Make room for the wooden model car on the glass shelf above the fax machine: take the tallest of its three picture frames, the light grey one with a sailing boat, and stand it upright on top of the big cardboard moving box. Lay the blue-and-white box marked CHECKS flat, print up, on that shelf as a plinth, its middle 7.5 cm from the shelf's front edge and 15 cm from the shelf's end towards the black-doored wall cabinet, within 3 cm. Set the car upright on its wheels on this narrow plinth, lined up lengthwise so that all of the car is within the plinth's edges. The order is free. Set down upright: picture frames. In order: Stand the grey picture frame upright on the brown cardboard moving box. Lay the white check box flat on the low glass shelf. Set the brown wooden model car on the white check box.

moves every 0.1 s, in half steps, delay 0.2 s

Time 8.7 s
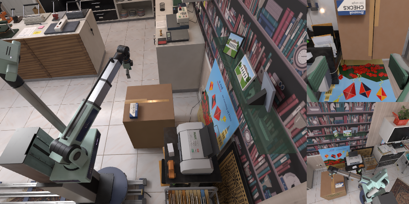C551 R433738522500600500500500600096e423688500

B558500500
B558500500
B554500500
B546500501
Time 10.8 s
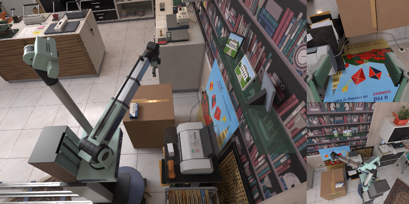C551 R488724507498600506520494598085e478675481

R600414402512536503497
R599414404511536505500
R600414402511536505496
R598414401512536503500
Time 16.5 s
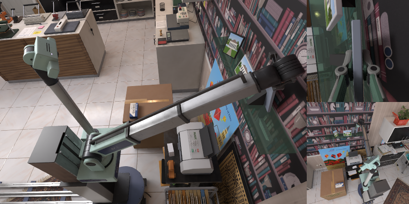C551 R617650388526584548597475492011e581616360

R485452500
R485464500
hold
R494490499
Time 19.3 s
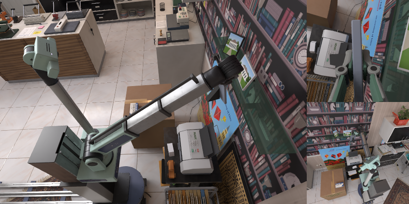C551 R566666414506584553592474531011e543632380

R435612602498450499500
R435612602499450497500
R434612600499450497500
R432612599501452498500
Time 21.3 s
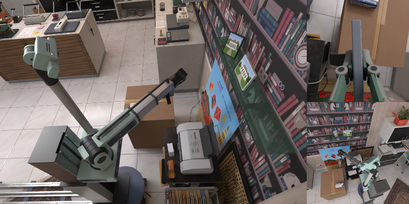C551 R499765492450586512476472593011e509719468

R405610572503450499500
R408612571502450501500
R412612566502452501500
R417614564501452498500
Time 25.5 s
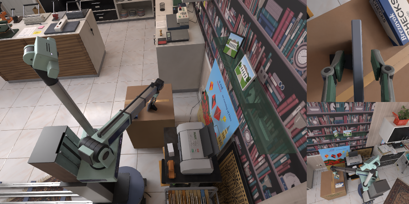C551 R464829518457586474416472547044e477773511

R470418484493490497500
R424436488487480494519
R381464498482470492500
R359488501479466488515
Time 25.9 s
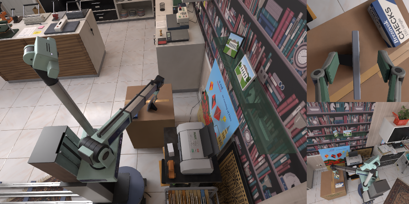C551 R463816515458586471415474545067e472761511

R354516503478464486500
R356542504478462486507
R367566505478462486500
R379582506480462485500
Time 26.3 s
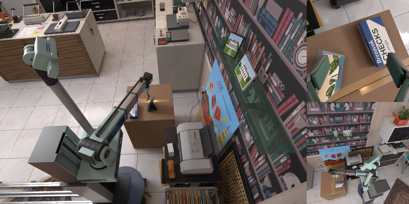C551 R439814515472584454406485529093e443763519

R400590504482466486500
R420586502486470487500
R445570502489478491500
R462550501492486492500
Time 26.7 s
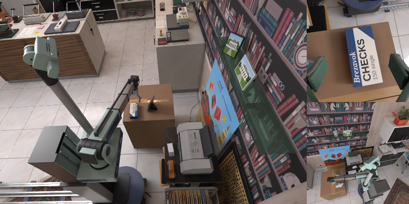C551 R419828516491580440400496509096e418778527

R479528502
hold
hold
R500500500
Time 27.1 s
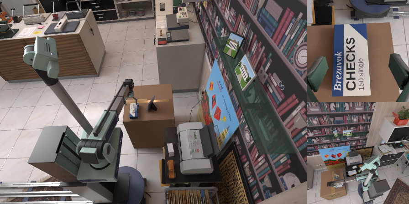C551 R413836516500577436400500500096e410785529

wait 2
R508514492
R515528485502498501500
R524550476
R527564473501500503500
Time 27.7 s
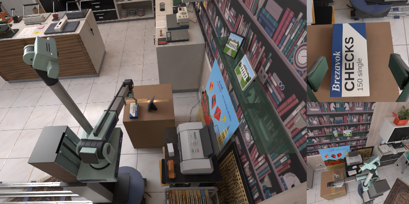C551 R413838516500577436400500501096e411787528

R521574481
R512572492
R504562502
R500548504
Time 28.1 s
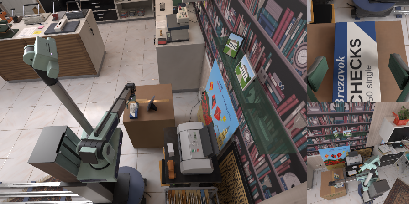C551 R417848512499577437400499500096e415797525

R501528503
R500514500
hold
R500500500502500501481
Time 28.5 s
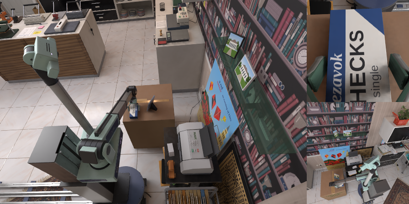C551 R418856512499577437400499500096e415803525

hold
hold
hold
hold
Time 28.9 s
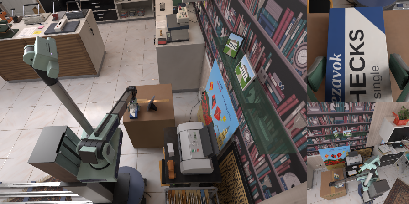C551 R418856512499578437400499500090e415803525

hold
hold
R500500500500500500497
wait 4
R500488500
R500474500
R498456499
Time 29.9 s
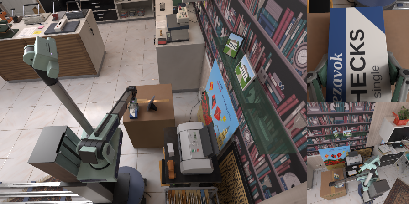C551 R418856512499578437400499500079e415802525

R498446499
R500448500
R500458500
R500474500
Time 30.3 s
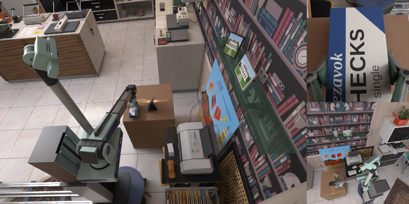C551 R417849512499578437400499500079e415795525

R500488500498500499500
R500496500
hold
hold
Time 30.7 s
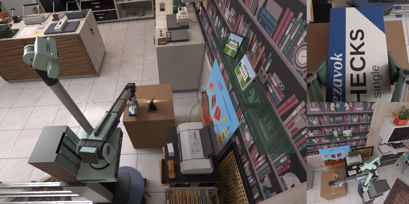C551 R418845512499578437400499500079e415793525

R501480498
R505460498
R518430488
R534410478501498498500
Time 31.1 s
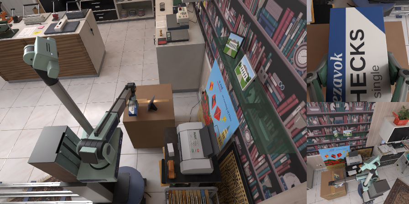C551 R418843512499577437400499500079e415790525

R557392460502498496500
R576384446504496495500
R592382436509496495500
R601386429509494495500
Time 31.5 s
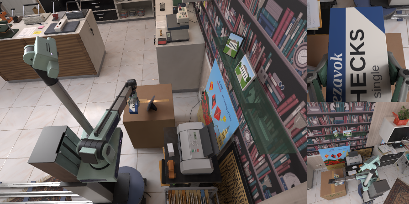C551 R426826507501578438400501499079e421775518

R606392424509494495500
R610396424508494492500
R611400422508494492500
R613400423506494492500
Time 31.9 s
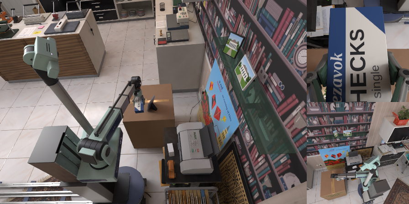C551 R444807494505582443400503496079e434756503

R613400423506492492500
R611400422504492491500
R610400420502492490500
R610398420500492489500
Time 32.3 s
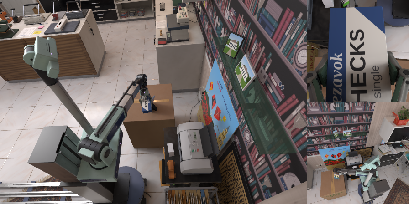C551 R463789481511584447401508492079e447740488

R609398417499492488500
R607398416499492488500
R604398413496492489500
R602398412493494490500
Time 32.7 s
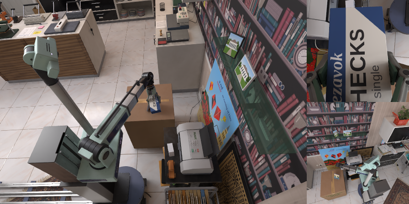C551 R482772466518583448402514488079e459726475

R601396411493494490500
R599396410491494491500
R598396408491496491500
R595396404490496493500
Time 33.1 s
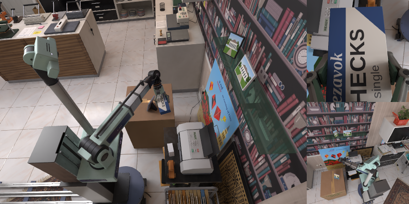C551 R500754451524581446403518484079e471712462

R593396403489498495500
R591396403489500495500
R589396402488500497500
R588396399488502497500
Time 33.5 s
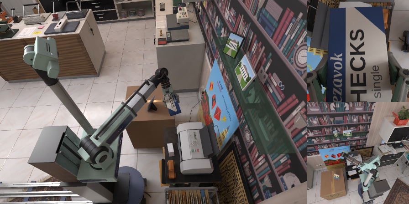C551 R516737434527577442404520482079e483699450

R587394396487502499500
R585396396489504500500
R583396397490504502500
R581396396490504502500
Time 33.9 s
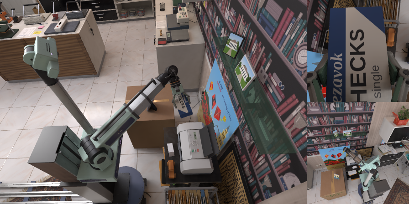C551 R531719417527573437404519482079e497686438

R580396393492504503500
R578394392492506503500
R578394392494506504500
R578396392494508504500
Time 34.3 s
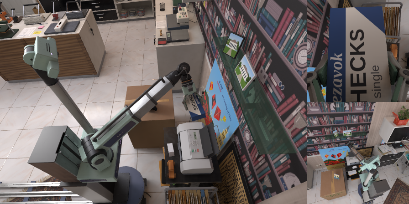C551 R545701398523571433403516484079e512671425

R577396394496506505500
R575400395496506505500
R565410406498506505500
R557424420
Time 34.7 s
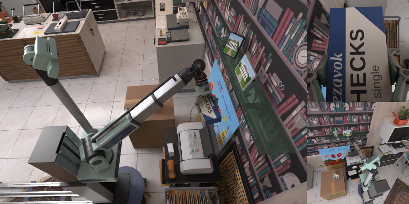C551 R558683380518570431402513487079e527655411

R543442442498504504500
R529458460
R516476479
R507488490
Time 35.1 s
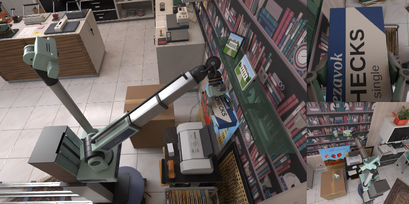C551 R567672368515570430401510490079e538645402

hold
hold
hold
R516498494499502502500
R536498488501504503500
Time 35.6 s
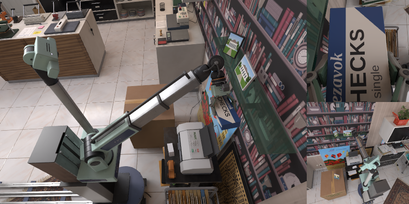C551 R568671367515570430401510490079e539644401

R564496478500506504500
R585496472501506507500
R598494467501506507500
R605496465503506508500
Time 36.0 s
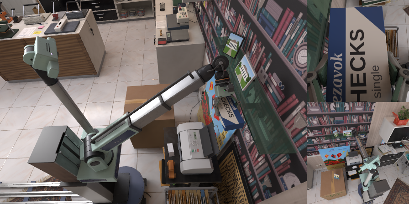C551 R574671364512570429401509492079e549643398

R606496464501506507500
R605496465502506505500
R601500468502506505500
R596508475502506505500
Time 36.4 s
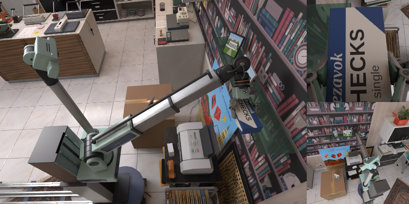C551 R592670358505571430400504496079e570641393

R582520484502506505500
R564532493
R538538499
R518536499
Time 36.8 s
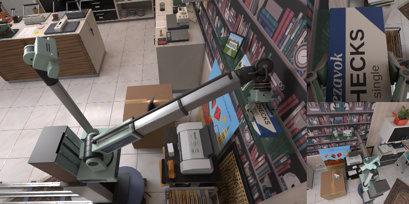C551 R608672354500572431400500500079e587643390

R504522500
R500512500
hold
hold
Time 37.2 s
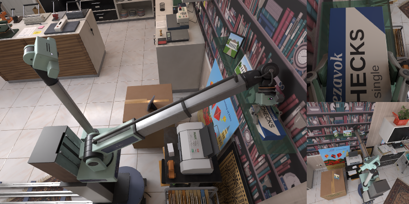C551 R612678354500572431400500500079e589647390

R500504500500500500510
hold
hold
hold
hold
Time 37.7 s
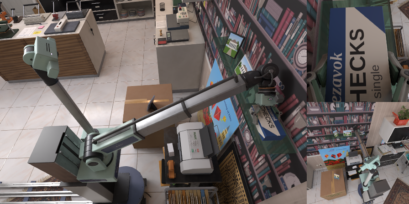C551 R612678354500572431400500500089e589647390

hold
R499482497
R499460493
R499436488501498498500
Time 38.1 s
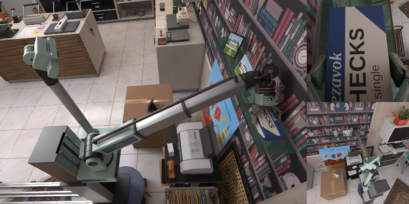C551 R612678354500572431400500500089e589647390

R492424488499498497500
R458426490497496497500
R419438495495496496497
R377462502495494496500
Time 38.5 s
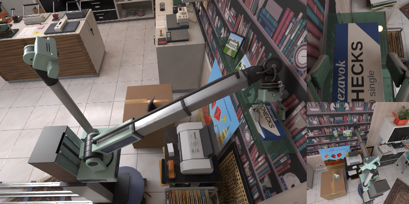C551 R610666352502572430400501499089e587636388

R351484506494494493495
R340512510493492495500
R341538513493494495500
R357572516495496498500
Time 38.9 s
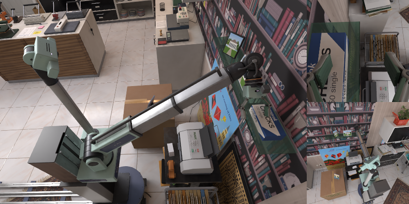C551 R587662353507570429400505495084e562635389

R377602516496500500496
R402630518498502504500
R423648516499504506500
R443658516501506507500
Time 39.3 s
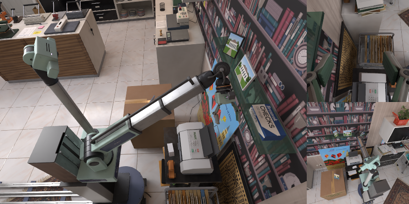C551 R564677356509567427400505493080e538651392

R453662517500508509496
R456662516499506506500
R454662515
R448660514499502502500
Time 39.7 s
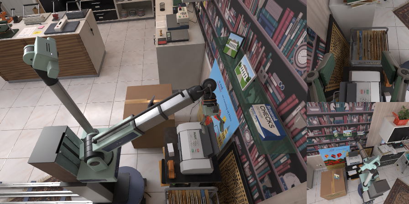C551 R555705358503567426400501497076e531676394

R441660515499500502497
R436658516
R431654513500500500500
R425650511498500499500
